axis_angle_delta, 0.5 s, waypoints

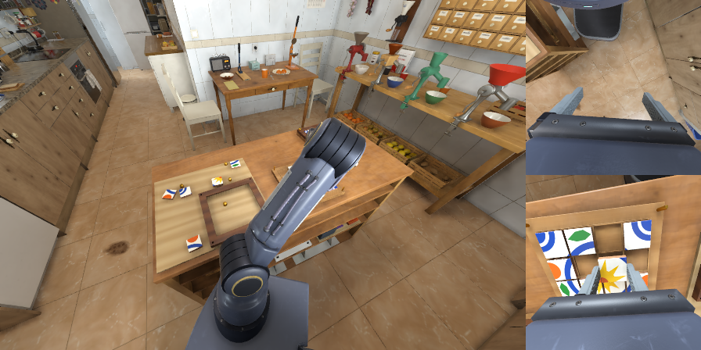R -102 -640 67, 1 1 -100, 85 53 1, 48. L 404 183 324, 0 0 -100, 0 100 0, 110. Base. Head -79 47. Camera -15 -80 667, 13 -67 -73, -98 -20 0

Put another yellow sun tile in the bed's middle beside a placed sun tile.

right position: -0.2 -0.1 -0.9; rotation: -0.16 0.48 0.86 0.9; gripper: 3.9
left position: 0.1 0.0 0.0
base: 0.0 0.0 0.0
